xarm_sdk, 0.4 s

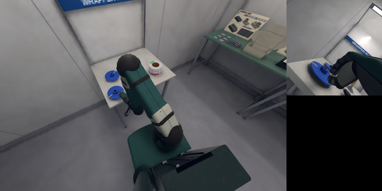R 492 170 79, 61 21 -76, 72 26 64, 10, tips 16 35 122, 21 58 124, 4 62 124. Base. Camera 7 149 782, 52 -19 -83, -34 -94 0
arm.set_servo_cartesian([491.9, 169.7, 78.8, 139.9, 0.1, 109.6])
arm.set_gripper_position(88)
arm.move_thumb(15.6, 34.9, 122.3)
arm.move_index(20.9, 57.7, 123.8)
arm.move_middle(4.1, 62.0, 124.1)
base.move(0.0, 0.0, 0.0)

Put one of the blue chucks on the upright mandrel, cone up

arm.set_servo_cartesian([490.2, 172.3, 75.5, 139.0, 0.0, 110.1])
arm.set_gripper_position(167)
arm.move_thumb(14.6, 29.9, 124.3)
arm.move_index(20.9, 63.7, 125.8)
arm.move_middle(4.1, 64.0, 125.1)
